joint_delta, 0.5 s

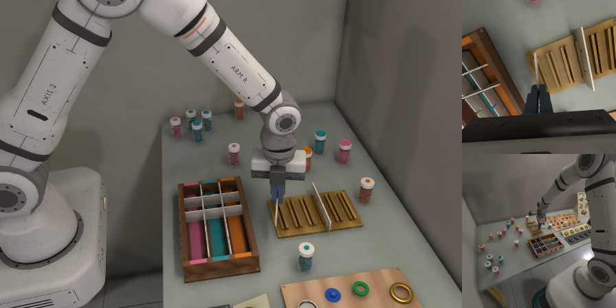R joints 1 32 110 0 37 -70, 562 -4 70, 1 0 -100, 93 -35 0, 2. Torso joints 464. Base. Camera 347 -622 704, 14 78 -61, 97 -22 -5

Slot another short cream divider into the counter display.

R502457584498458721498
